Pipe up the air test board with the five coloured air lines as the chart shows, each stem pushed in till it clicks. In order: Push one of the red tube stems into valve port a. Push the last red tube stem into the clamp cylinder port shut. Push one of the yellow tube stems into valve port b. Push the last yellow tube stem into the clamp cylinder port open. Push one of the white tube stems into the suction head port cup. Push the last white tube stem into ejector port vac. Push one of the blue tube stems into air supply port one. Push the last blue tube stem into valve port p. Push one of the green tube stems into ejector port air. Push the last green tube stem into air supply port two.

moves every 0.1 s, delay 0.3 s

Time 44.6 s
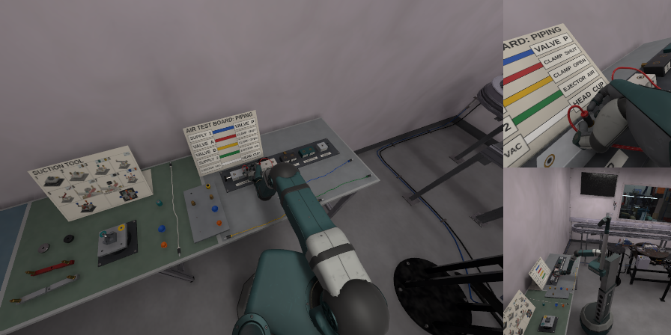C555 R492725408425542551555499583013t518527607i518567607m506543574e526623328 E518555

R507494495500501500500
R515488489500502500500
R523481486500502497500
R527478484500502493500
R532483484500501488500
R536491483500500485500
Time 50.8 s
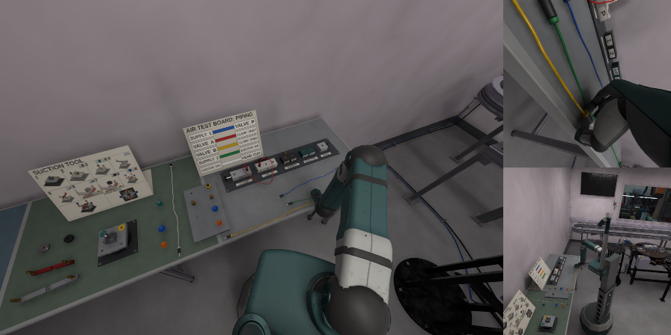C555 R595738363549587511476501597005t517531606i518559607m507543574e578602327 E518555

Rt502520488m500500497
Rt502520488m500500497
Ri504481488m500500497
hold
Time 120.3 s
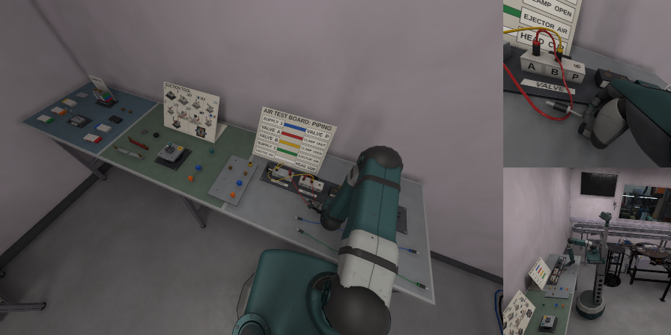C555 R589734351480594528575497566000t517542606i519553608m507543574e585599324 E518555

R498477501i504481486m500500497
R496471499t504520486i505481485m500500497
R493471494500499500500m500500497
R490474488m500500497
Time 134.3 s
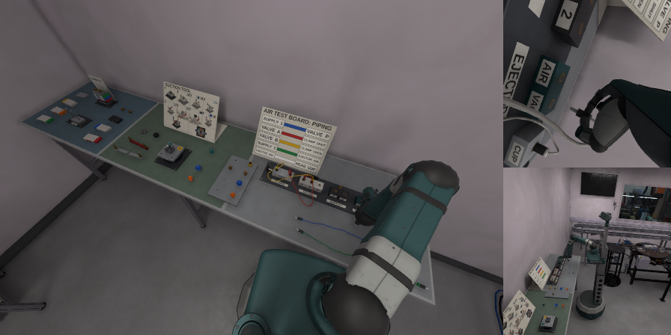C555 R658708352591540512488499599001t519535606i519557607m507545562e607595308 E518555

R499507500500500499500
R500506500
R500506500
R500506500
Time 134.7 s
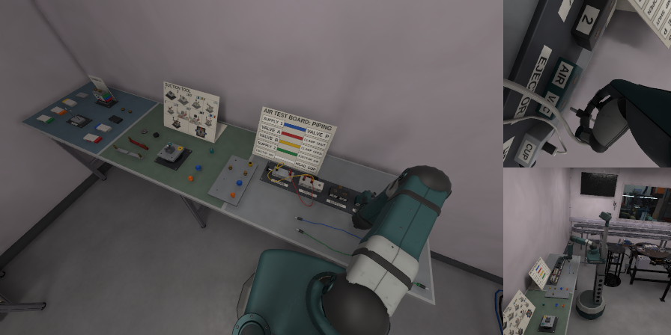C555 R658712350593536512487501599001t518535606i519557608m507545562e608601308 E518555

R499506500
R499506500
R500506500
R500505500
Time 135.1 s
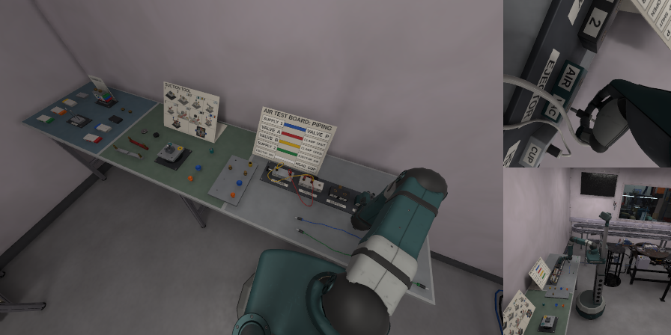C555 R658715350593536512487501599001t518535606i519557608m507545562e608604309 E518555

R500504500
Rt501512494i502487493
Rt502515492i503486491
Rt502517491i502483489
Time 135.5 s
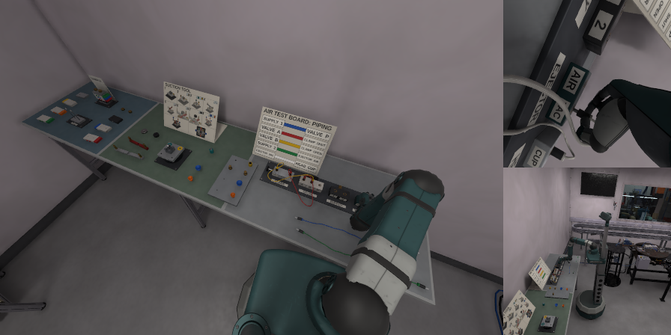C555 R658717350593535512487501599001t518535606i518557608m507545562e608606309 E518555

Rt503519489i500480486
Rt503519489
Rt503515492i503484490m500500499
Rt502511494i502488493
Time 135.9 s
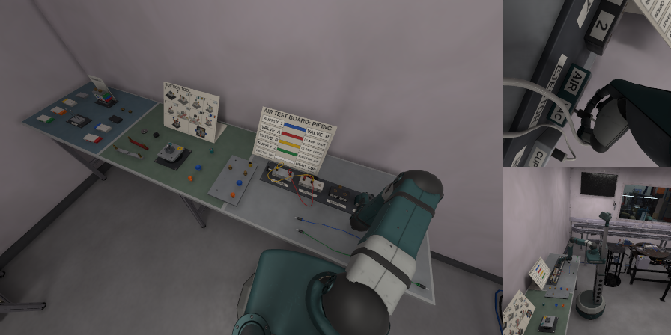C555 R658717350593536512487501599000t517536606i519557608m507545562e608606309 E518555

Rt502510495i502489494
hold
R499502500m500500501
R499505499
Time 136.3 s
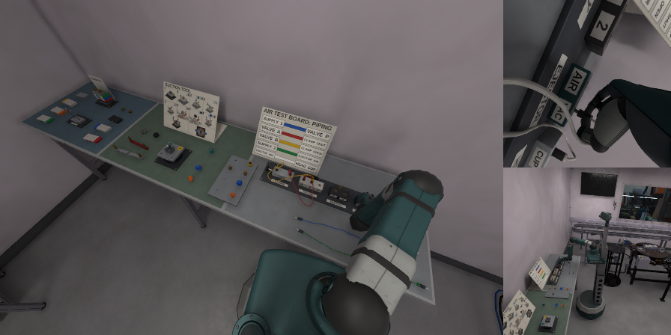C555 R658717350593536512487501599001t517536606i518557608m507545562e608607309 E518555

R499507498
R499509498t502513493i502486491
R499510498t503515492i503484490
R499511498t504517490i503482488
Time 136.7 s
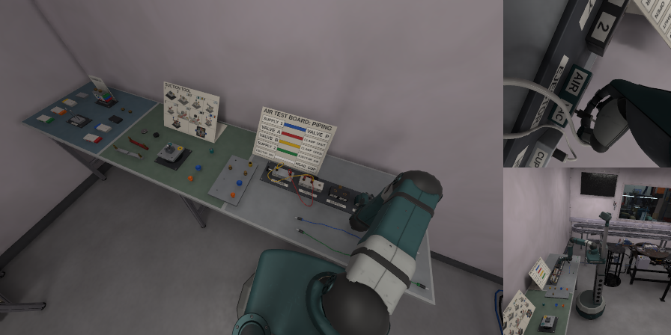C555 R658718351593535512487500599001t517536606i519557609m507545562e608607309 E518555

R500510499t505519489i505481487
R500508499t505521487i505479485
hold
hold
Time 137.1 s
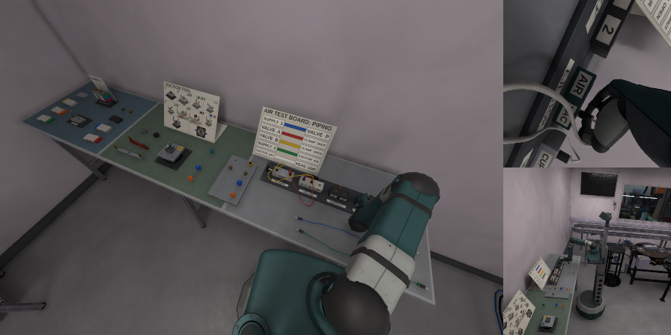C555 R658720351593535512487500599000t515536606i518557609m507545562e609609309 E518555

R499504500
R500502501
R500499501
R500498501
R500498501
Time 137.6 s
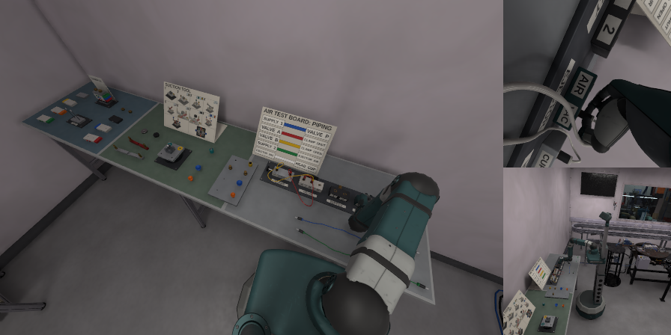C555 R658720351593536512487500599000t515536606i518557609m507545562e608610309 E518555

Rt504520488i505481486
Rt504521486i505479485
R500499500500500500500
Ri505480485
Rt503515492i503486490m500499503
Rt502503497i501499496m500498507
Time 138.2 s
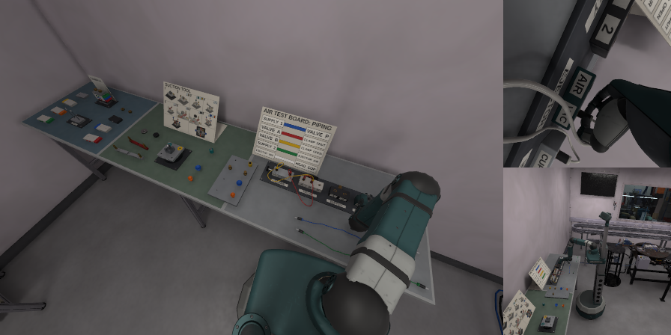C555 R658719351593536512487501599001t517535606i518557609m507545562e608609309 E518555

Rt501494501i499508499m500499507
Rt500492500i498510499m500499508
R500500500t500492501i498510501m500500506
Rt499496500i499503500
Rt500499500
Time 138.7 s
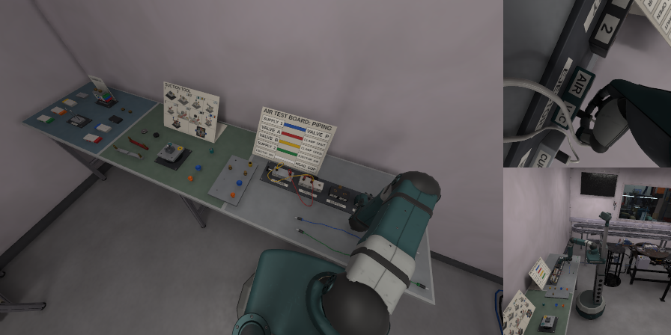C555 R658719351593536512487501599005t518532606i518561607m507544569e608608309 E518555

Rt500501500i500499500
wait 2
R491494499500499500500t500498500i500502500
R481487497500498500500
R473480495502498503500
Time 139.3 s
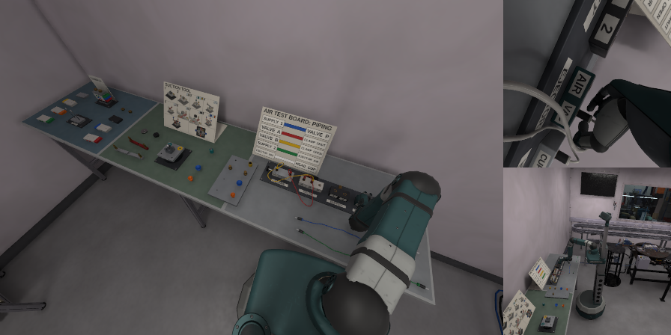C555 R658719351593536512487501599012t517528606i517567607m507543574e608608309 E518555

R470478493504499507500
R468484492506501512500
R467493491507502515500
R468499492508503517500
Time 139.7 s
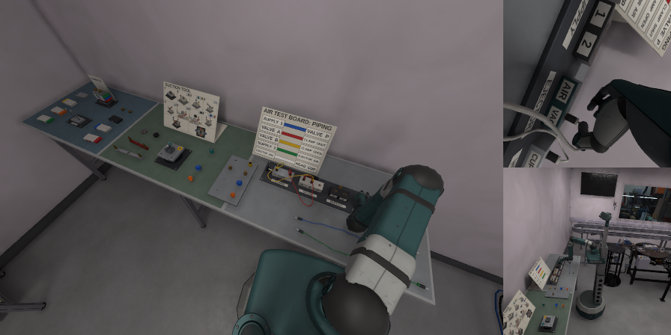C555 R649713349591539515484498599015t517526606i517568607m507543574e606603310 E518555

R470501492508504517500
R472501492508504517500
R473501493508505517500
R476501494507505518500
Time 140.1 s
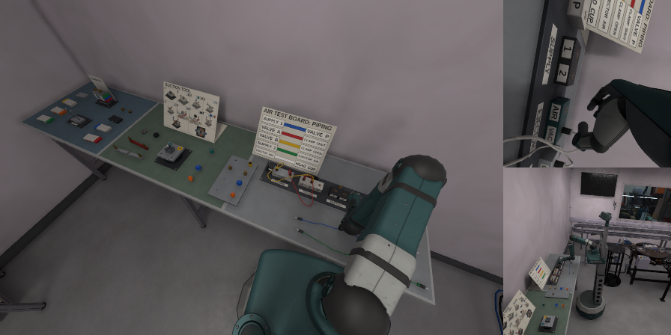C555 R635711346581556517489485598015t517526606i517569607m507543574e602595312 E518555

R477502494507506518500
R478502494507506517500
R479502494507506517500
R480502494506507517500
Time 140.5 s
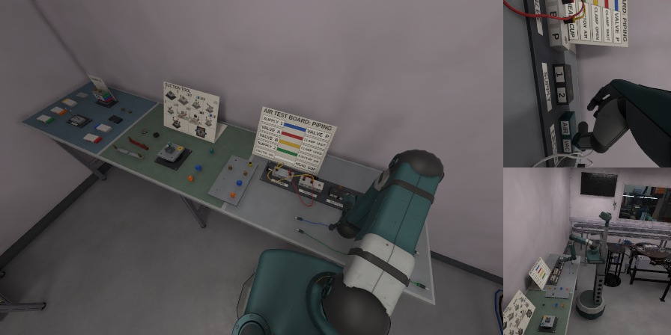C555 R624712343566573519502473596015t517526606i517569607m507543574e599592314 E518555

R480502494506507517500
R481501495506507517500
R481502494505508517500
R481502494505508517500
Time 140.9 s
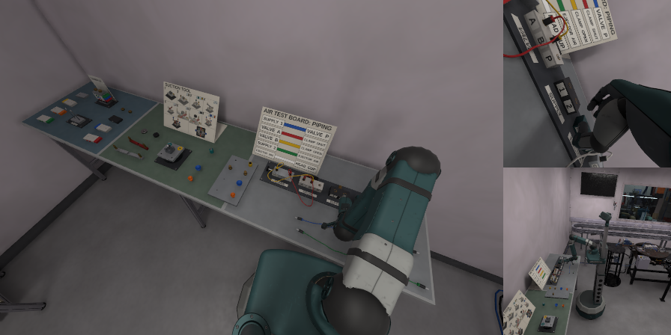C555 R614713340548585522519466592015t517526606i517569607m507543574e596590315 E518555

R480502494505508517500
R479503494505508517500
R479503494505509517500
R478503494505509517500
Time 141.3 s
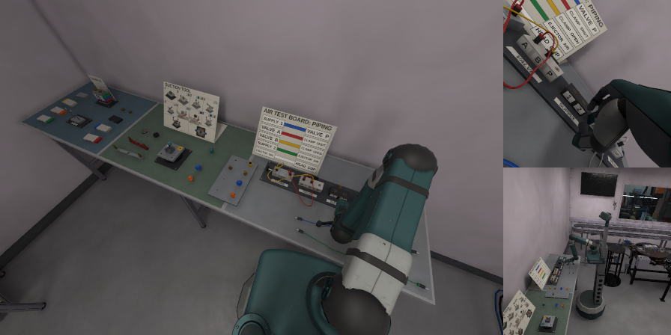C555 R605714338529593525538466586015t517526606i517569607m507543574e594589316 E518555

R477503493504508517500
R475504492504508517500
R473504492503508517500
R471505492503508518500
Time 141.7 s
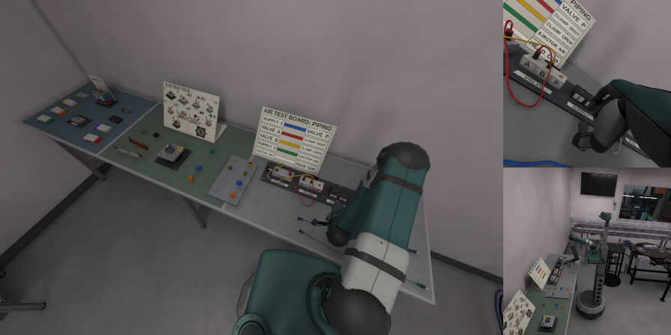C555 R595716336508595529556471578015t517526606i517569607m507543574e591589318 E518555

R470505492503508518500
R468507491502507517500
R467509491502506517500
R471512492501505514500
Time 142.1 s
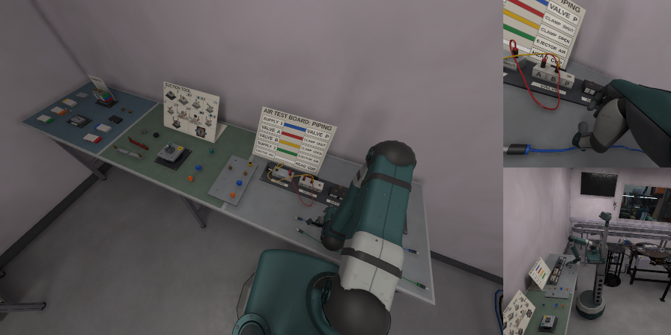C555 R583718333488593534571484568015t517526606i517569607m507543574e586591321 E518555

R477514494500504511500
R487510497500502506500
R495503499
hold
